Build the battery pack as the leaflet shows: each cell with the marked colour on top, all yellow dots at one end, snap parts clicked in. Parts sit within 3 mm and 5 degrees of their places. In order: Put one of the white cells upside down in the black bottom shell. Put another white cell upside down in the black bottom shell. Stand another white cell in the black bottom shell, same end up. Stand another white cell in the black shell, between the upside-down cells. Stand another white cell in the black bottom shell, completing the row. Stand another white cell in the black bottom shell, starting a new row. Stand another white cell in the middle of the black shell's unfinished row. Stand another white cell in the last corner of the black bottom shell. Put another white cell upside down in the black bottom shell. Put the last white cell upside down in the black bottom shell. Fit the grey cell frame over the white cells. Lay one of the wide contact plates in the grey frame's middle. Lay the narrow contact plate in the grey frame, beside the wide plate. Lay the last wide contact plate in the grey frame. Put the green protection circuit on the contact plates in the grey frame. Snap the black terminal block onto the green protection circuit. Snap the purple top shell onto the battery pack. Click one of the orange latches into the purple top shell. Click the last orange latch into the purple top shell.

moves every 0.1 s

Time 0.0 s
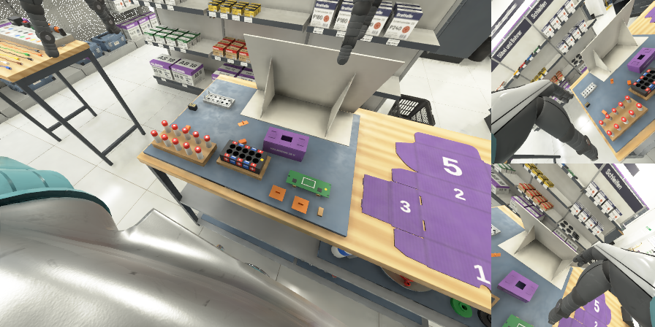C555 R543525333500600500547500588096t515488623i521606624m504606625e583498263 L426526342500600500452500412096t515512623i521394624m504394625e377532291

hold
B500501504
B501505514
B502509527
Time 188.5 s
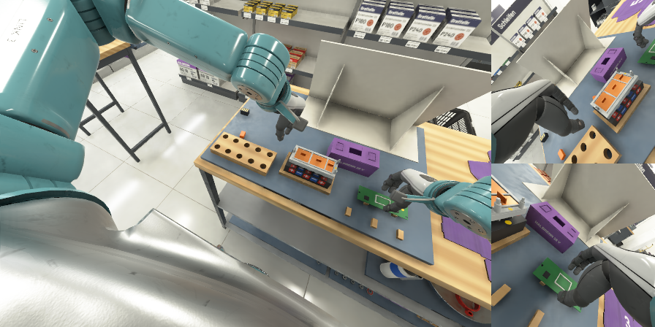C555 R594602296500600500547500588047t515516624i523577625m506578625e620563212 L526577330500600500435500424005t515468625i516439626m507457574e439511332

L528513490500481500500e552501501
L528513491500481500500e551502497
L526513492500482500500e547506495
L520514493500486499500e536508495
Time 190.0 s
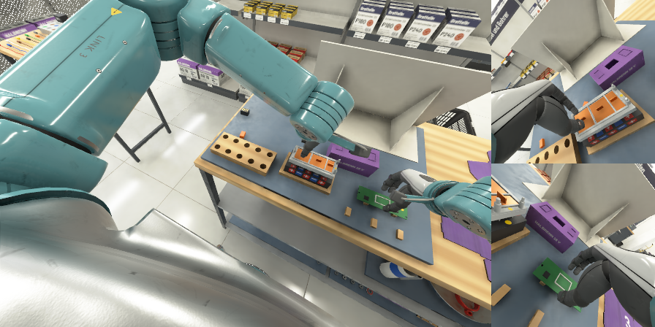C555 R594602297500600500547500588047t515516624i523577625m506578625e620563212 L540587325500600500463500407005t515468625i516439626m507457574e467515331

L500506500
L500506500
L500506500
L500506500
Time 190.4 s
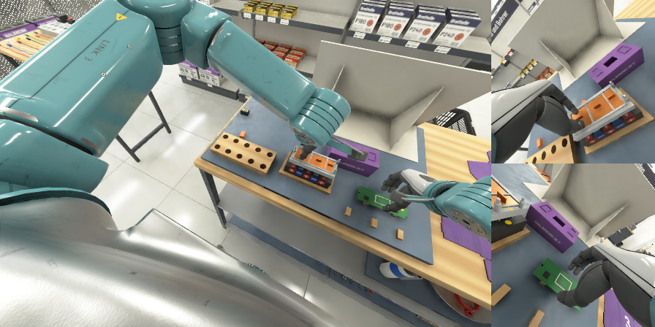C555 R594602297500600500547500588047t515516624i523577625m506578625e620563212 L540589325500600500463500407005t515468625i516439626m507457574e467517331

L500504500500501499500
L500500500500500500500
hold
hold
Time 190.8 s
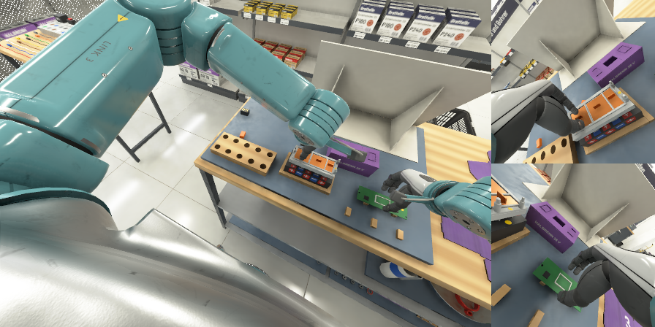C555 R594602297500600500547500588047t515516624i523577625m506578625e620563212 L540589325500600500463500407005t515468625i516439625m507457574e467517331

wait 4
Lt500498500i500501500
Lt500494500i500505500
hold
Lt500494500i500506500
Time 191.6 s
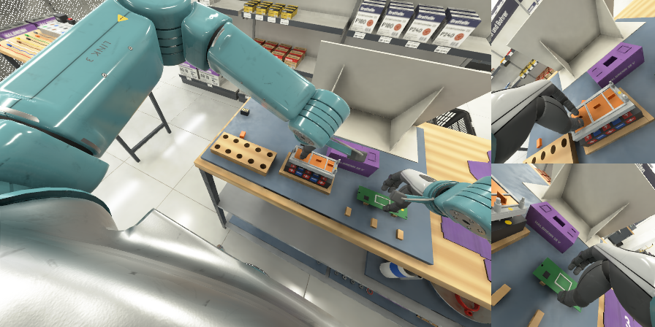C555 R594602297500600500547500588047t515516624i523577625m506578625e620563212 L540589325500600500463500407000t515464625i516442626m507457574e467517331

Lt500494500i501506500
Lt500494500i501506500
L500500500500501500500t501497498i501504498
Lt501495497i501505497m500500497
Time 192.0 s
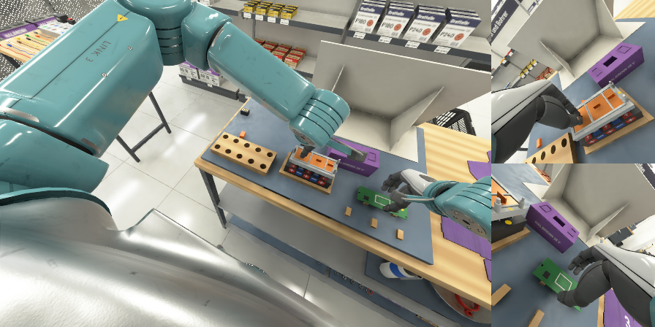C555 R594602297500600500547500588047t515516624i523577625m506578625e620563212 L540589325500600500463500407000t515460625i517447626m507457574e467517331

hold
Lt501491498i501505498m500500497
L500499500t501493499m500500497
L500495500502500500500t500493499m500500497
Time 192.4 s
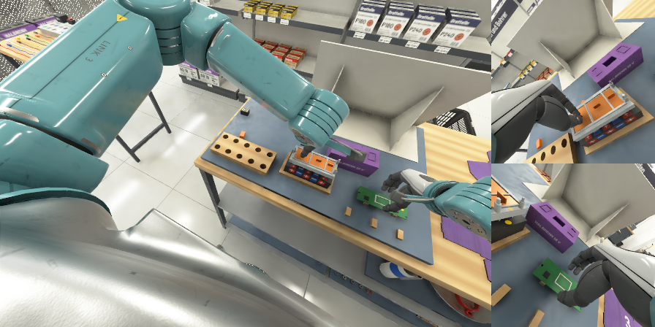C555 R594602297500600500547500588047t515516624i523577625m506578625e620563212 L540589325500600500462500407000t515459624i517446626m507457570e467517331

L501491500504500501500
L501493500507500501500m500499498
L501499500508500502500
L500502500506500502500
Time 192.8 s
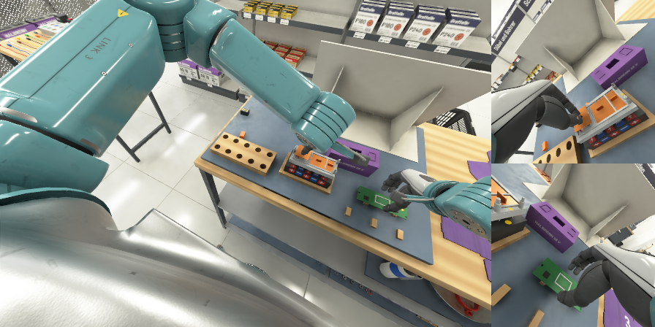C555 R594602297500600500547500588047t515516624i523577625m506578625e620563212 L540587325499600507462506408000t515459625i517446626m507456568e470515330

hold
L500501500501500500500
hold
hold
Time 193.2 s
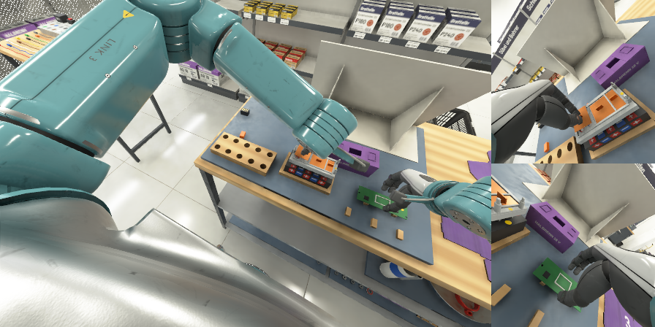C555 R594602297500600500547500588047t515516624i523577625m506578625e620563212 L540587325498599511462509408000t515459625i517446626m507456567e471516329

hold
hold
L499500498500500497500
L498499497500500495500
L498500498
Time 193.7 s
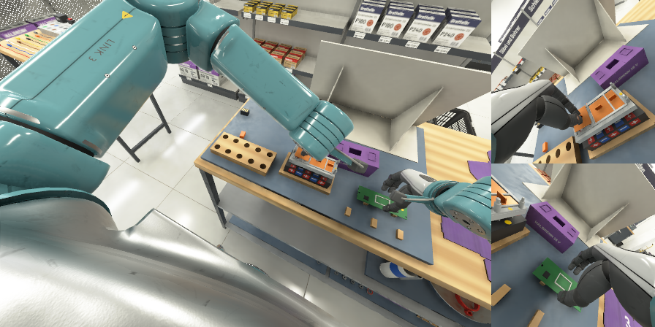C555 R594602297500600500547500588047t515516624i523577625m506578625e620563212 L540587325501599511463511408000t515459625i517446626m507456567e470516330

L499502499501500499500
L500503500
L500502500500500500500
L500501499499500500500
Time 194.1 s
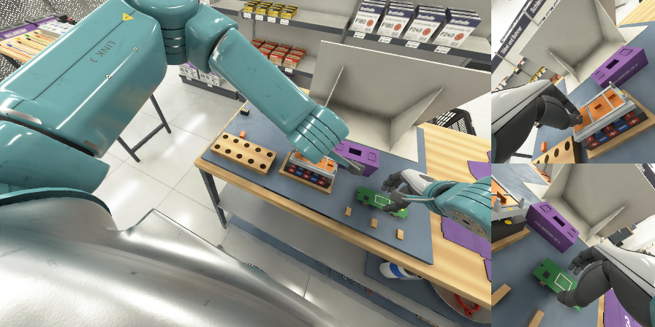C555 R594602297500600500547500588047t515516624i523577625m506578625e620563212 L540588325502599512463512408000t515459625i517446626m507456567e470517330

L500501498498500500500
L501501499496500499500
L500501501494500498500
L500502502494500498500
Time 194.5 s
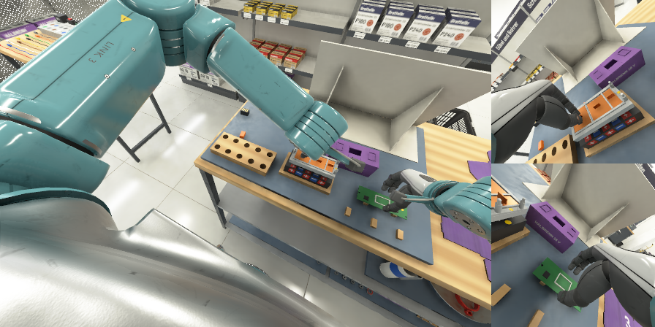C555 R594602297500600500547500588047t515516624i523577625m506578625e620563212 L540589324503600506463507407000t515459625i517446626m507456567e468517331

L499502502494500498500
L500502501496500499500t502494498i501507498m500500499
L500501501
hold
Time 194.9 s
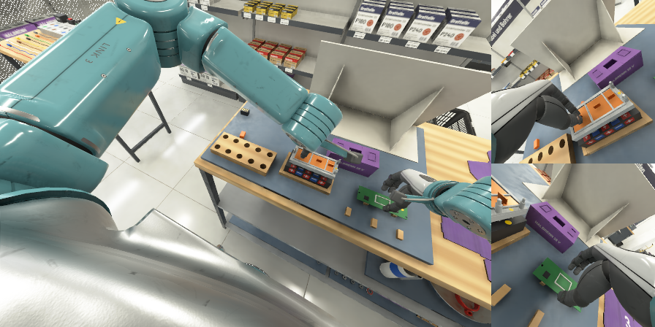C555 R594602297500600500547500588047t515516624i523577625m506578625e620563212 L540589324505600501463503407000t515459625i517446626m507456567e466519332

hold
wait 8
Lt500496499i500504499
L500500500500500501500t500499500i500501500
Lt500501500i500499500
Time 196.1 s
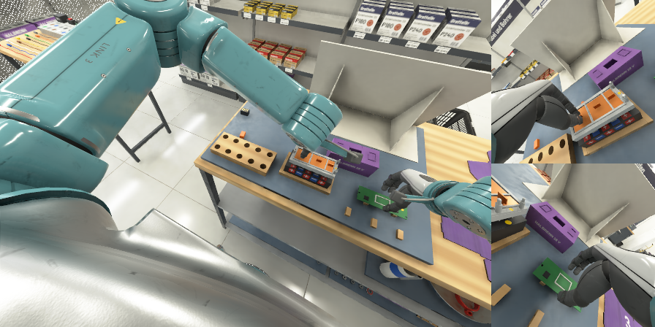C555 R594602297500600500547500588047t515516624i523577625m506578625e620563212 L540589325505600501463503407000t515459625i516446626m507456566e466518332

L500500500500500500500t500501500i500499500
Lt500502500i500498500
Lt501502500i500496500
Lt500506499i499490499m500500502
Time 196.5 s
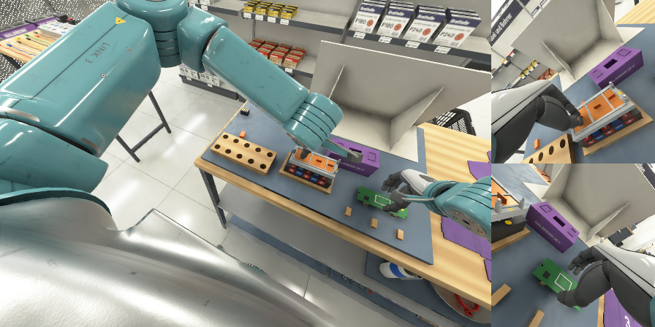C555 R594602297500600500547500588047t515516624i523577625m506578625e620563212 L540589325504600501463502407000t515462625i517447626m507456566e466518332

L499498500t500508499i498488498m500501505
L497489501500502500500t500505499i499492498m500500506e493490500
L494480502500504500500t500502500i499497500m500500505e487484500
L486478505500510500500i500501501
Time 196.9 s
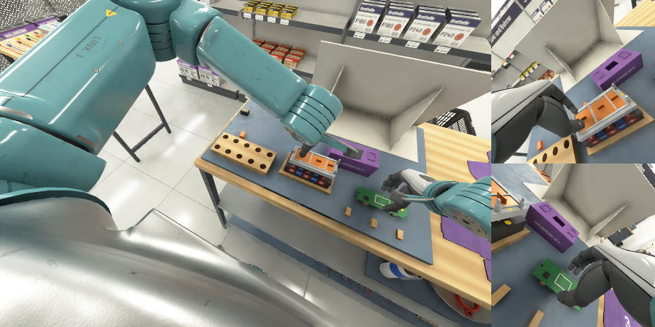C555 R594602297500600500547500588047t515516624i523577625m506578625e620563212 L539585325504600501460503408007t515468624i516437625m507456572e463515332

L478481508500515501500
R499500500499500500500 L472484510500518501500m499500501
L471486510500519501500
L471487510500520501500m500500501
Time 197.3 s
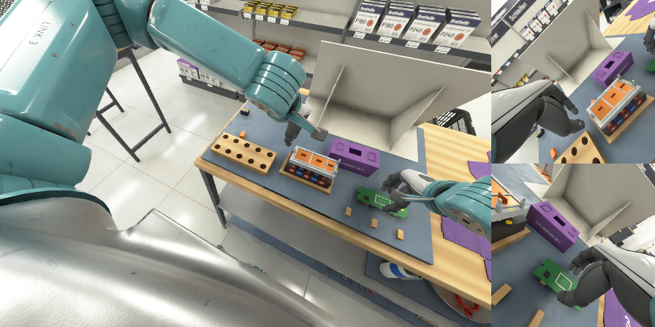C555 R594602296500600499547500588047t515516624i523577625m506578625e620563212 L530579328504600500442502418006t515468625i516438625m506456574e444512333

L472487510500520501500
L471487510500519501500e453497490
L471486510500519501500
L472486510500519501500
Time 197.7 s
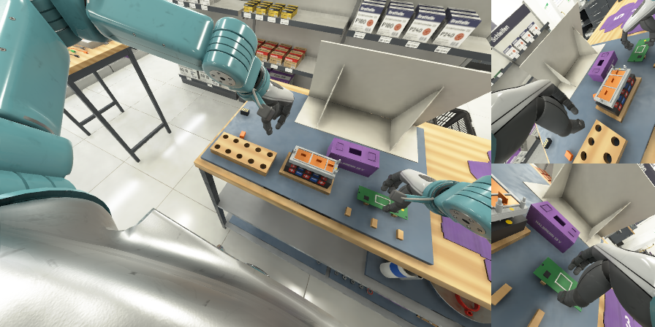C555 R594602296500600499547501588047t515516624i523577625m506578625e620563212 L516572333503600500420502440006t515468625i516438625m507456574e424511329

L472487510500520501500
L471487510500520502500
L471487510500520501500
L472487510501519501500
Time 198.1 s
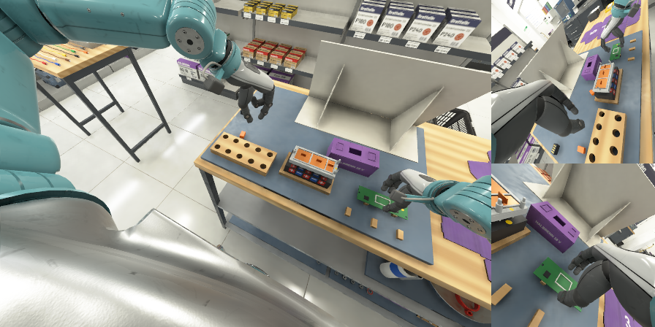C555 R594602296500600499547500588047t515516624i523577625m506578625e620563212 L506567336501600499408501462006t515468625i516438625m507456574e408514323

L473488510501518501500
L478490508501516501500
L483493505500512501500
L491496503500507501500
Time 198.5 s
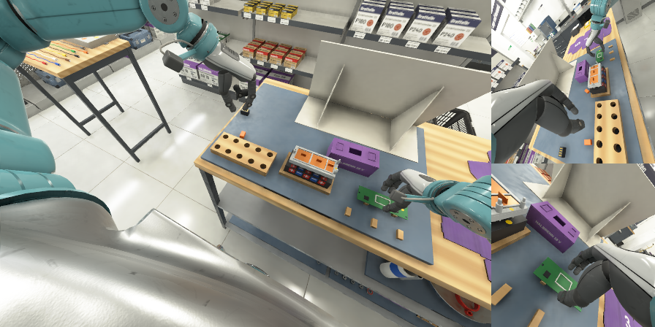C555 R594602296500600499547500588047t515516624i523577625m506578625e620563212 L495562340501600500401501486006t515468625i516438625m507456574e401518320

hold
L500500500
hold
hold
R500503500
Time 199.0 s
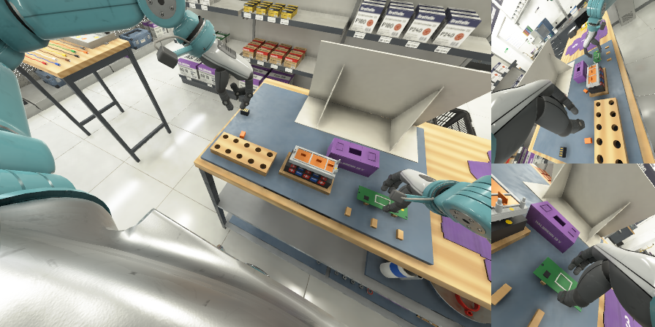C555 R594602296500600499547500588047t515516624i523577625m506578625e620563212 L494562340500600500401500489006t515468625i516438625m507456574e401518319

R500507500
R500509500
R500508500
hold
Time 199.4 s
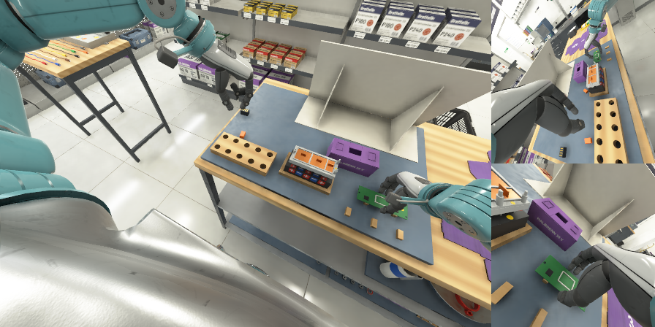C555 R594605296500600499547501588047t515516624i523577625m506578625e619564212 L494562340500600500401500489006t515468625i516438625m507456574e401518319

R500501500
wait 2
Rt500506500i500495500m500495500
hold
Ri500495500m500495500
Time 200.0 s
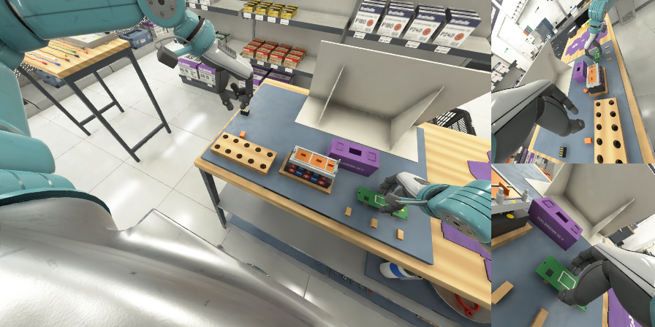C555 R594605296500600499547500588040t515520624i524574625m506574625e619564212 L494562340500600500401500489006t515468625i516438625m507456574e401518319

Rt500501500i500499500m500499500
Rt500504499i500499499m500498499
Rt500507499i500497499m500497499
hold
R500500500
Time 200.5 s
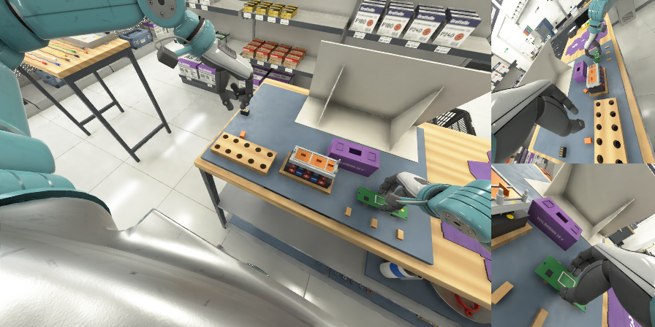C555 R594605296500600499547500588033t515524624i524571625m506572625e619564212 L494562340500600500401500489006t515468625i516438625m507456574e401518319

R498494501
R494486503
R486475508
R477467512
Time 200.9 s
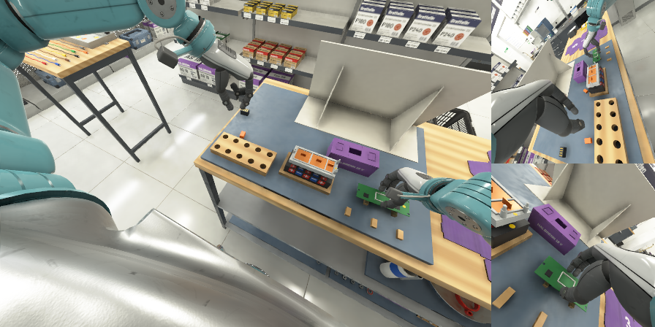C555 R591600298500600499547500588032t515524624i524570625m506573625e619563216 L494562340500600500401500489006t515468625i516438625m507456574e401518319

R471461516
R468459518
R466460518e486487547
R464462518e486478547
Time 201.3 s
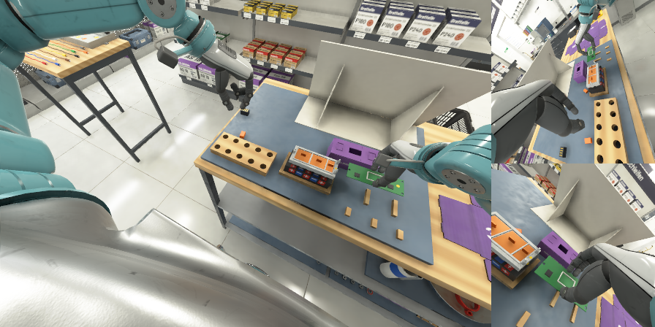C555 R578583305500600500547500588032t515524624i524570625m506573625e614560234 L494562340500600500401500489006t515468625i516438625m507456574e401518319

R461473520e485471545
R457491523e480477542
R455506525e473491538
R455514524501499500500e468503533
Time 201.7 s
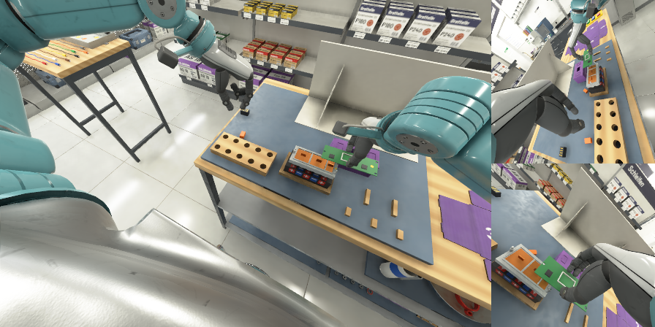C555 R561578314501600499547501588032t515524624i524570625m506573625e606552252 L494562340500600500401500489006t515468625i516438625m507456574e401518319

R461516521e470507525
R471516515e477508517
R482512509e486506509
hold
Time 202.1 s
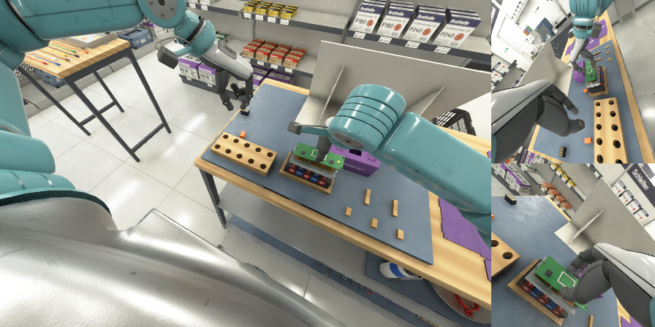C555 R548584321501600500547500588032t515524624i524570625m506573625e595554260 L494562340500600500401500489006t515468625i516438625m507456574e401518319

hold
hold
R500500500
hold
hold
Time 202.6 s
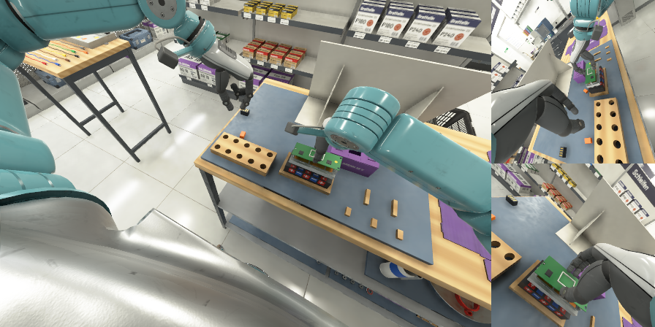C555 R547584321500600500547500588032t515524624i524570625m506573625e595555260 L494562340500600500401500489006t515468625i516438625m507456574e401518319

hold
R501500500501500502500
R502499500503501503500
R502500500
R500502500501500501500
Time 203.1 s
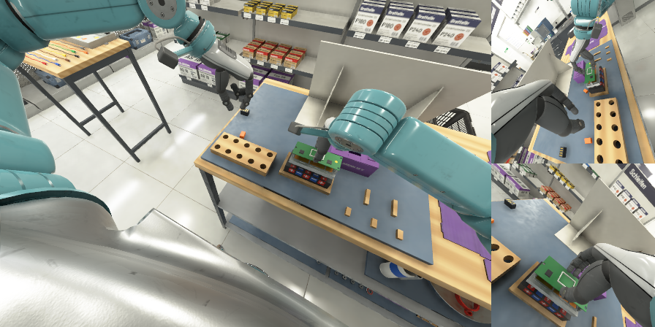C555 R548584321498600503547499588032t515524624i524570625m506573625e596555259 L494562340500600500401500489006t515468625i516438625m507456574e401518319

R499503500
R500503500
R500504500
R500505500
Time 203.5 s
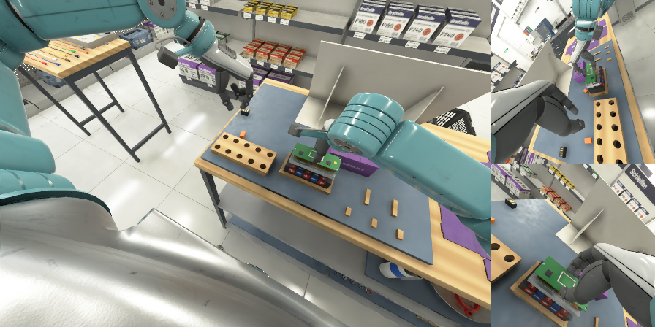C555 R548586321497600503547499588032t515524624i524570625m506573625e596556258 L494562340500600500401500489006t515468625i516438625m507456574e401518319

R500504500
hold
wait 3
Lt500501500i500498500
Lt499510502i500487503m499499512
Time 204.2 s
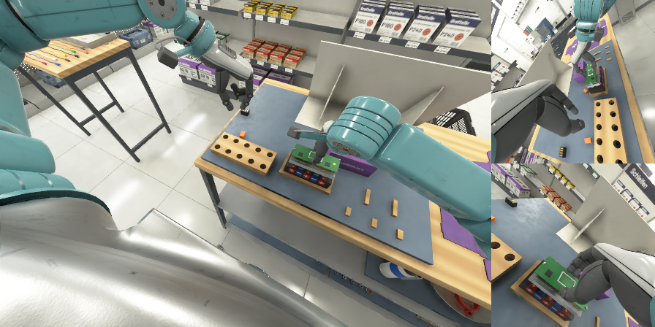C555 R548587321497600503547499588032t515524624i524570625m506573625e596557258 L494562340500600500401500489006t515468625i516438625m507456574e401518319

Lt499526502i500474502m498489532
Lt500537499i504465499m497463546
Lt501534497i507470497m500442537
Li506481496m502454517
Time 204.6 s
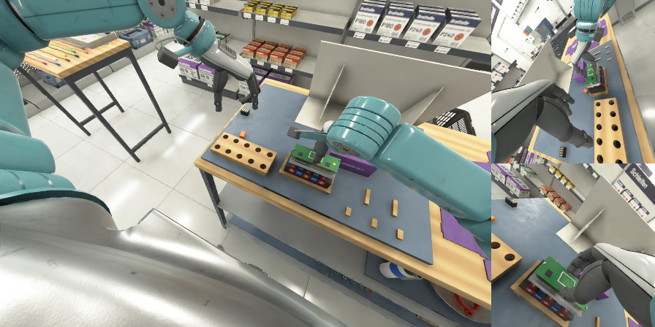C555 R548587321497600503547499588032t515524624i524570625m506573625e596557258 L494562340500600500401500489074t515503625i519403626m504424622e401518319

Li505491498m503472503
Lm501488499
Lm500494500
Lm500497500
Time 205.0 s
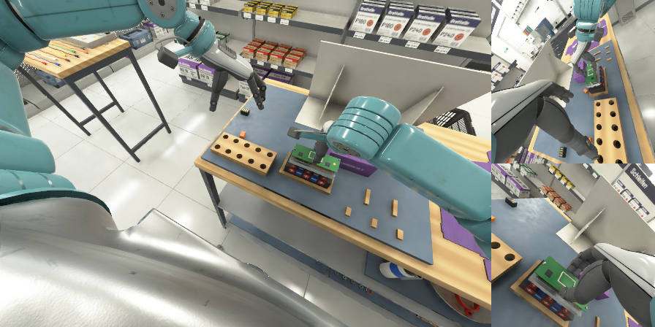C555 R548587321497600503547499588032t515524624i524570625m506573625e596557258 L494562340500600500401500489096t515512623i524394624m506394625e401518319

hold
Rt500502499 L500503504500498500500t500490501i500506501m500507500
Rt500498500i500503501m501500500 L501508510500494500500t500485501i500511501m500512500
Rt500494500i500506501m500503500 L502513518500490500500t500485501i500513501m500512500
Rt500492501i500507501m500505500 L502517525500486500500t500488500i500512500m500512500
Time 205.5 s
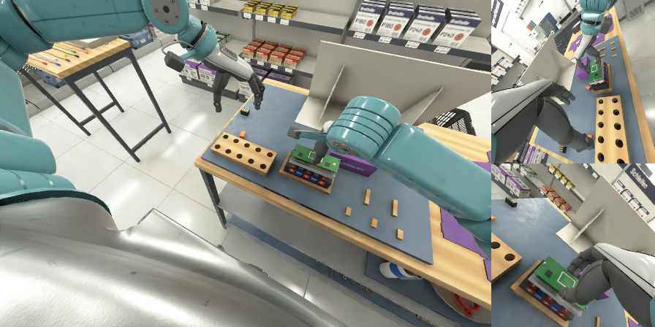C555 R548587321497600503547499588036t515522624i524573625m506573625e596557258 L494565344500600500402500481079t516498624i524405625m506404625e402518320

Rm500504500 L503521529500484500500t499487500i500512500m500512500e508498505
L503523531500483500500t499487500i500511500m500512500e510500507
R502495498500499500500t500499500 L503522532501483500500t500488500i500512500m500512500e512501508
R506487495500496500500 L503523532501482500500t500497500i500511500m500511500
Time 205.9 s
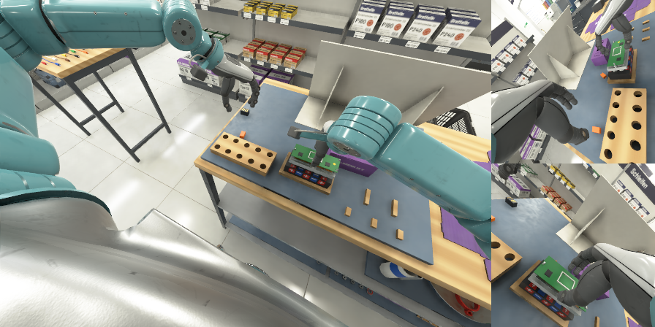C555 R548586321497600503547499588046t515516625i524577626m506577625e597556258 L495573355500600499408500461053t515486624i524417625m506417625e406518323

R514483489500491500500 L503523532501482500500t500498500i500505500m500505500
R524483483499486500500 L503523532500482500500t500498500i500504500m500504500
R530484478499483500500 L504523532500482500500t500497500
R532485476500481499500 L504523532501482500500i500503500
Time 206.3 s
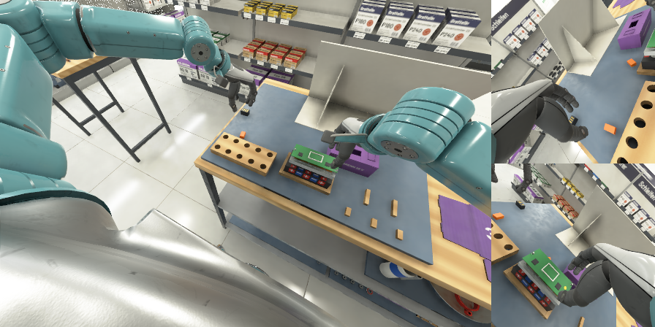C555 R555580316497600502533499594046t515517625i524577626m506577625e607553249 L497583369500600499421499439041t515482625i524426626m506425625e413521327

R532486476500481499500 L503523532501482500500i500501500
R532486476499481499500 L503523532501482500500e523506510
R532485476499481500500e526486456 L503522531500483500500i500499500e525505510
R532485476499480500500e522485455 L503522530500483500500
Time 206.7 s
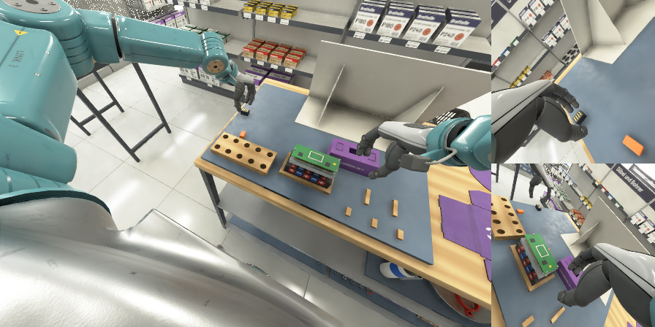C555 R570573304498600501503499600046t515517625i524577626m506577625e620549231 L498593384500600499442499419038t515480625i524427626m506426625e423523331

R532485476499480499500e517486456 L502521526501485500500
R532485476500481499500 L502520520501489500500
R532486477500481499500 L501515512501493500500
R531486477499481499500 L501507505
